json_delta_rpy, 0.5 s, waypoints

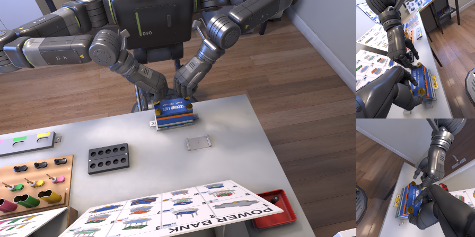R 412 -52 120, 0 0 -100, 30 95 0, 16, tips 15 25 124, 15 68 125, 6 44 74, -10 40 65, -21 39 60. L 415 51 119, 1 0 -100, -32 95 0, 14, tips 15 -26 124, 15 -68 125, 7 -43 74, -10 -40 66, -21 -39 60. Base. Camera 899 -52 669, -57 8 -82, 19 98 -3

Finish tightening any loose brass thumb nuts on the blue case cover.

{"right": {"position": {"x": 0.6, "y": -0.4, "z": -18.5}, "rotation": {"roll": 0.2, "pitch": 0.2, "yaw": 7.0}, "thumb": {"thumb_x": 0.4, "thumb_y": 0.3, "thumb_z": -0.3}, "index": {"index_x": -0.2, "index_y": -0.5, "index_z": 0.0}, "middle": {"middle_x": -0.4, "middle_y": 0.4, "middle_z": -0.2}, "ring": {"ring_x": -0.1, "ring_y": 0.1, "ring_z": 0.1}, "little": {"little_x": -0.5, "little_y": -0.1, "little_z": 0.3}}, "left": {"position": {"x": -0.3, "y": -0.3, "z": -17.9}, "rotation": {"roll": -0.1, "pitch": 0.3, "yaw": 10.8}, "thumb": {"thumb_x": 0.2, "thumb_y": 0.5, "thumb_z": 0.0}, "index": {"index_x": 0.7, "index_y": 0.3, "index_z": -0.1}, "middle": {"middle_x": -0.1, "middle_y": 0.0, "middle_z": 0.1}, "ring": {"ring_x": -0.1, "ring_y": 0.2, "ring_z": -0.2}, "little": {"little_x": 0.2, "little_y": 0.0, "little_z": 0.0}}}
